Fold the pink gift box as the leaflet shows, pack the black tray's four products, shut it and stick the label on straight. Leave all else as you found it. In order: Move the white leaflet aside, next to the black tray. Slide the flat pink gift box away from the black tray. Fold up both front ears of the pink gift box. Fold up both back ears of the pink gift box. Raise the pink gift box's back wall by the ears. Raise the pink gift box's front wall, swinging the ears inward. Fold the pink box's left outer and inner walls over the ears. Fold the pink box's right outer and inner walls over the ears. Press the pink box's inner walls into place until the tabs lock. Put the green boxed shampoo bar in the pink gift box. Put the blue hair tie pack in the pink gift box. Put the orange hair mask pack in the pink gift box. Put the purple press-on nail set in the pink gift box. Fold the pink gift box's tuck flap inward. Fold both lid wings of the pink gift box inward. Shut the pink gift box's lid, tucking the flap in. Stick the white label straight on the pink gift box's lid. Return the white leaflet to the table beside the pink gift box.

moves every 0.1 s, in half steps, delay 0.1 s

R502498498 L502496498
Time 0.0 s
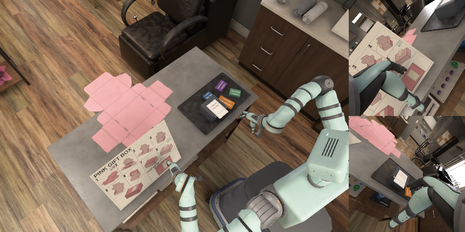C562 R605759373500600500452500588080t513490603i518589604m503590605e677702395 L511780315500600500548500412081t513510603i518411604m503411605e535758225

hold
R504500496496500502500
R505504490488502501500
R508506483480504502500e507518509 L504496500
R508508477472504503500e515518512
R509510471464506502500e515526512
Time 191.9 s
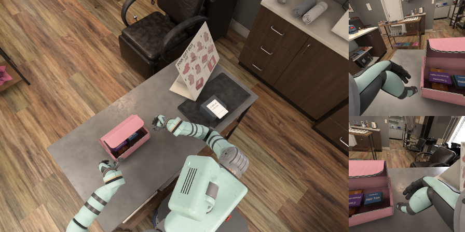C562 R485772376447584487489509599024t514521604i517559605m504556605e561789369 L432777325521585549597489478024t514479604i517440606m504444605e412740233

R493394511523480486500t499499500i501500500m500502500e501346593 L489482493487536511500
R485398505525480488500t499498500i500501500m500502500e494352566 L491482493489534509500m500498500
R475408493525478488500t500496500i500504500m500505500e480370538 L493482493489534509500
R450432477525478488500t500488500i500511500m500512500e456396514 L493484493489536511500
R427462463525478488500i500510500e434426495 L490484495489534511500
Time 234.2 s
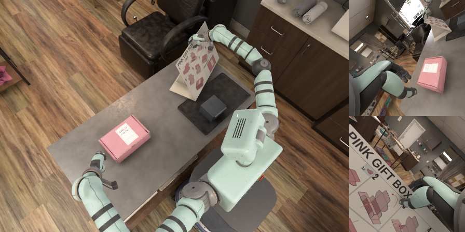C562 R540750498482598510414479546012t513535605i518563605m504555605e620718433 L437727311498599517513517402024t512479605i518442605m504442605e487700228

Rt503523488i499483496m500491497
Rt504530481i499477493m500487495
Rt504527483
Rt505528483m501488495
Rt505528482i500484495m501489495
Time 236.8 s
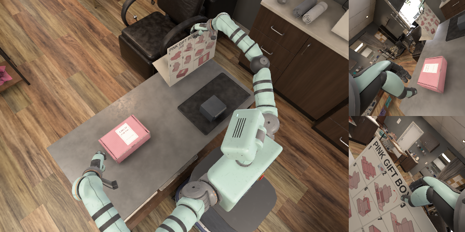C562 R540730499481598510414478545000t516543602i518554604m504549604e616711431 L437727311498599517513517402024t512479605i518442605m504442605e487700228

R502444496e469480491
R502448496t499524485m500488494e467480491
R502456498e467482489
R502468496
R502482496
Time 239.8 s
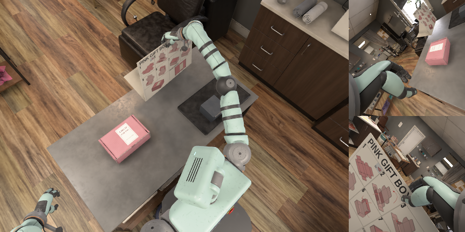C562 R500716464480598510413478545000t513542603i518553604m503549605e568705394 L398727276498599517513517402024t512479605i518442605m504442605e449700193

R498488460m501486492
R490480419498502498500
R490476402
R488476402498502498500
R487478404496502498500t497524485i499486494m497487492
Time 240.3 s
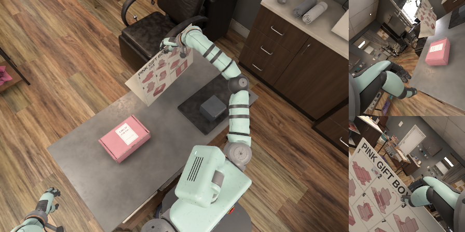C562 R498713448482598510414479546000t514541603i518552604m507549605e581702393 L398727276498599517513517402024t512479605i518442605m504442605e449700193

R485480406
R485482406496502500500e519476486
R487484406496502498500e514474485
R489486404e507476487
R489488404498502498500
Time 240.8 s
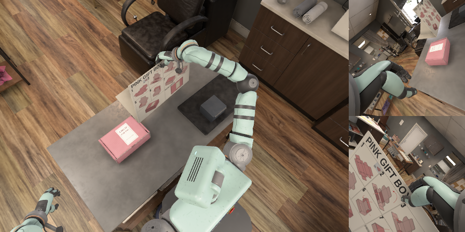C562 R494710422484598508414482548000t514542603i517553604m505549604e588695390 L398727276498599517513517402024t512479605i518442605m504442605e449700193

R489492406496502498500
R487492406496502498500
R485496406
R485498406496502498500
R489498406
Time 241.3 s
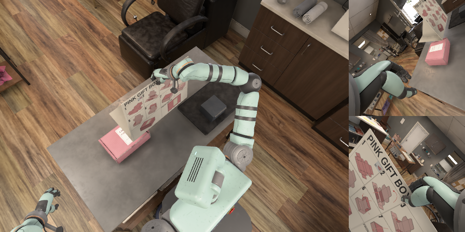C562 R490709396486599506415485551000t514542603i517553604m505549604e588689386 L398727276498599517513517402024t512479605i518442605m504442605e449700193

R489498408498502498500
R489500408498502498500e474466477
R489500406496500498500
R489500406496500498500
R487502408498502498500
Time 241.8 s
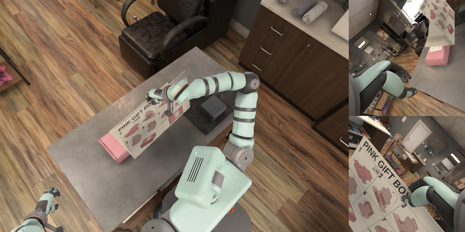C562 R486710371489599504416488552000t513542603i517553604m505549604e582681381 L398727276498599517513517402024t512479605i518442605m504442605e449700193

R487500408498502500500
R489500408496502500500t497523486m499485492
R489500408496502498500
R489500408
R489500408498502498500
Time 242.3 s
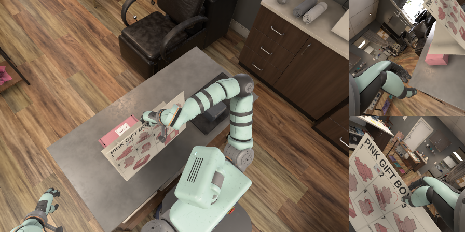C562 R481712345491600503417491554000t512542603i517553604m500549604e571671371 L398727276498599517513517402024t512479605i518442605m504442605e449700193

R489500406496502498500
R489502408
R491506413498502500500e450488455
R497518429
R501530450498500500500e464502480
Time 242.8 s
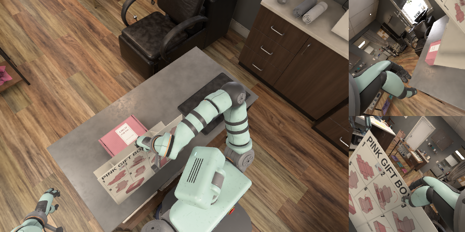C562 R478714320493600501418493556000t512542603i517553604m500549604e559664356 L398727275498599517513517402024t512479605i518442605m504442605e449700193

R507534469e466512497
R510534483e472514503
R509534489498500500500e475514508
R509536491e473518509
R509538491e475516506
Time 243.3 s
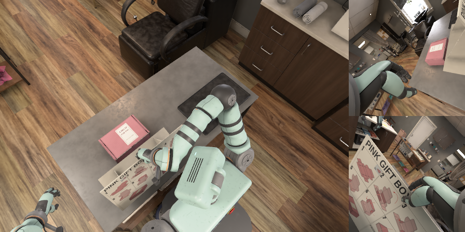C562 R478725313493600500418494557000t512542603i517553604m500548604e551666354 L398727276498599517513517402024t512479605i518442605m504442605e449700193

R511536491e480510500
R511528493
R508520497
R506510499
R504502498
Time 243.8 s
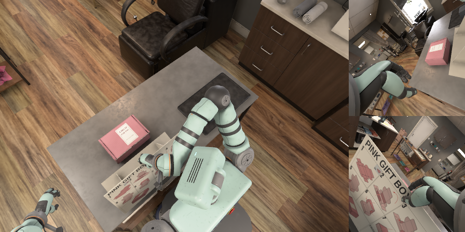C562 R480734311493600500418494556000t512542603i517553604m500548604e546669355 L398727276498599517513517402024t512479605i518442605m504442605e449700193

Rt497523486i500485494m504486491
hold
R504496500
hold
hold
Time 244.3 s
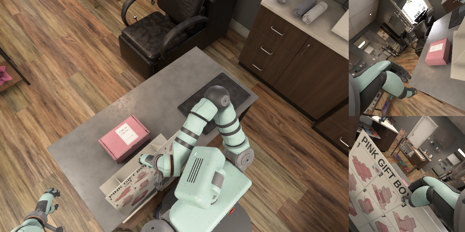C562 R480735311493600500418495556000t512541603i517552604m505550604e546669355 L398727276498599517513517402024t512479605i518442605m504442605e449700193

hold
hold
R504494502
hold
R504496500
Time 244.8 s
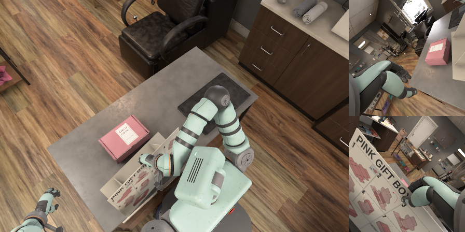C562 R480734311493600500418495556000t512541603i518552604m505550604e546669355 L398727276498599517513517402024t512479605i518442605m504442605e449700193

hold
hold
R496504504502510500500
R487514509502520498500
R483516508502520498500t498523486i500487495
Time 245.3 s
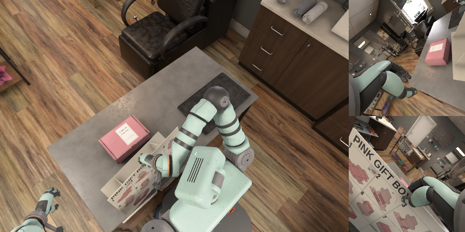C562 R479736312494600501421495561000t512541603i518551604m505550604e545669354 L398727276498599517513517402024t512479605i518442605m504442605e449700193

R485516507502516500500
R494516503502512500500
R502516502
R504512500
R504506500t499524486i499489495
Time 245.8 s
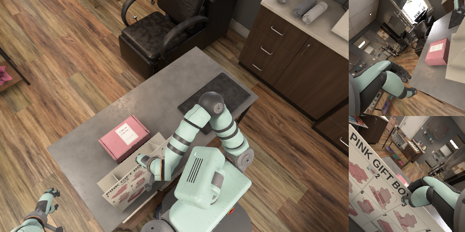C562 R476742313495600502428495569000t512541603i519551604m505550604e540669349 L398727276498599517513517402024t512479605i518442605m504442605e449700193

R504502500
R504500500
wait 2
R504500500t499513494i499494498m499492496
Rt500499500i500499500m500499500
R500500502i500501500m500501500
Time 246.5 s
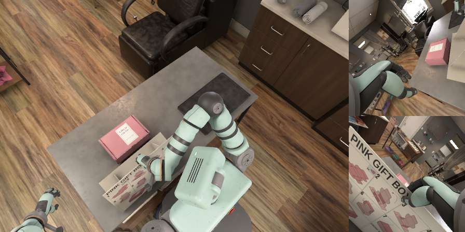C562 R476743314495600503428494569000t513541603i519552604m505550604e540670349 L398727276498599517513517402024t512479605i518442605m504442605e449700193

R497500508t500498500i500501500m501501500
R490502515504502502500t499500500
R481502526506502505500t499500500
R474504536505502507500t499494500i500506500m500505500
R472508541507504507500t500484500i500510501m499508500
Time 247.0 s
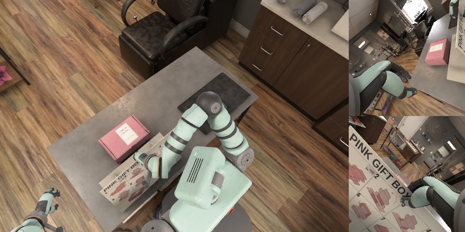C562 R472744318493600505429491569002t512538604i519554604m506552605e539671350 L398727276498599517513517402024t512479605i518442605m504442605e449700193

R469512545507504507500t500486500m499507500
R467514545509502507500t500486501i499509501m499509500
R472514541509502507500t500492501m498507500
R476514536507504507500t500493500i499506500m498507499
R481512528t501495500i500505500
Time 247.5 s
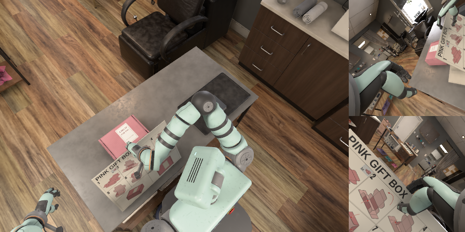C562 R462748331488598513432482571032t512521604i518567605m504565605e535676354 L398727276498599517513517402024t512479605i518442605m504442605e449700193

R490508517504500504500i500503500m500499500e489518511
R495490512t500492500i500507500m501504500
R495460508t500489500i500509500m501507501
R497440506i500507500m500506500
R499434506i500502500m500502500
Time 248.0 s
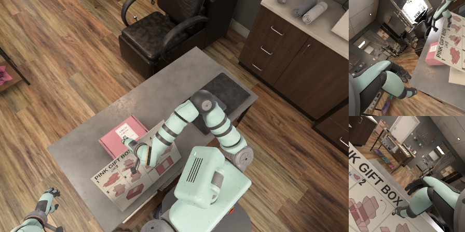C562 R459745335486598515432479571050t513511604i518576605m504572605e534678356 L398727276498599517513517402024t512479605i518442605m504442605e449700193

R499442506i500498500
R500458504i500496500
R500474502i500496500
Ri500496500
Ri500498500
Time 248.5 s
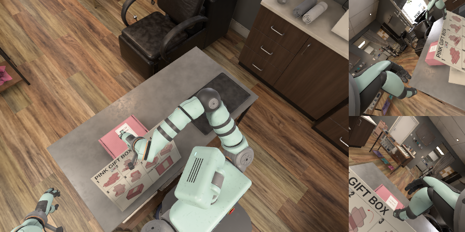C562 R458733336486598515432479571053t513507604i518574605m504572605e539674356 L398727276498599517513517402024t512479605i518442605m504442605e449700193

R504496500
R504496500
hold
hold
hold
